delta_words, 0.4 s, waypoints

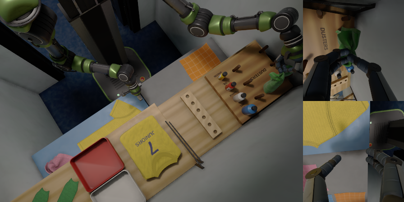R -102 1265 292, 0 100 0, -56 0 83, 60, tips 0 -39 145, 12 38 147, -12 38 147. L 583 848 293, 27 87 -41, 47 -49 -73, 0, tips 0 -6 140, 12 -18 145, -12 -17 146. Base. Camera 1376, 0 98 19, 100 0 0

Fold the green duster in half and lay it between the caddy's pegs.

R right 0 open 1t500500500i500500500m500500500 L right 29 up 24 near 45 tipnear 5 tipright 3t500485490i500515494m500516493 B500500500
